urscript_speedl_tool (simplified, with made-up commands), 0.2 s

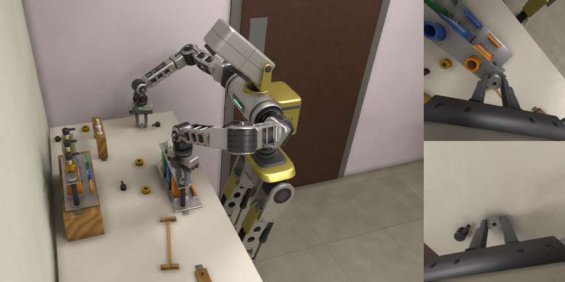R -307 1116 1786, 0 100 0, -100 0 -9, 29. L -72 997 1220, 0 100 0, 76 0 -65, 29. Base. Camera 1983, 2 56 83, 100 -3 0

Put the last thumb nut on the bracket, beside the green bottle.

right: speedl(in_tool([0.006, -0.002, -0.065, 0.00, 0.00, 0.00]), a=5)
right: rq_move(213)
left: speedl(in_tool([0.000, 0.000, 0.000, 0.00, 0.00, 0.00]), a=5)
left: rq_move(213)
set_base([0.000, 0.000, 0.00])
